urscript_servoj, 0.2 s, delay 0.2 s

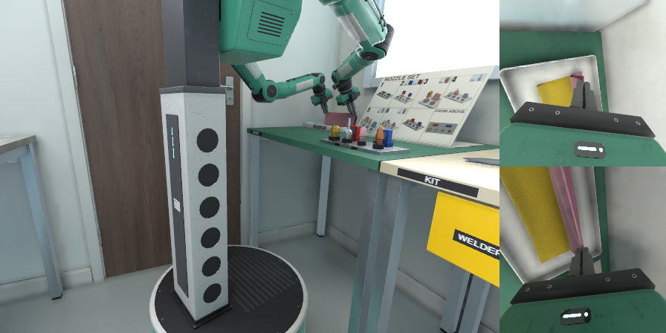R joints 71 -3 -87 48 45 -69 -15, 794 42 894, 48 -11 -87, 84 -24 50, 3. L joints 43 -1 -1 62 -5 -69 59, 847 251 898, 58 6 -81, 70 -54 46, 3. Torso joints 714. Base. Camera -440 -690 941, 59 77 -24, 79 -61 1
servoj([1.2429, -0.0479, -1.5222, 0.8402, 0.7786, -1.2007, -0.2579]) # right
rq_move(249) # right
servoj([0.7520, -0.0162, -0.0089, 1.0778, -0.0814, -1.2058, 1.0379]) # left
rq_move(249) # left
set_torso([0.714])
set_base([0.000, 0.000, 0.0000])

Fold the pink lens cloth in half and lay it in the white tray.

servoj([1.1867, -0.0400, -1.5190, 0.8856, 0.7919, -1.2267, -0.2362]) # right
rq_move(242) # right
servoj([0.6759, 0.0047, -0.0262, 1.1336, -0.0761, -1.2626, 1.0334]) # left
rq_move(242) # left
set_base([0.000, 0.000, 0.0001])
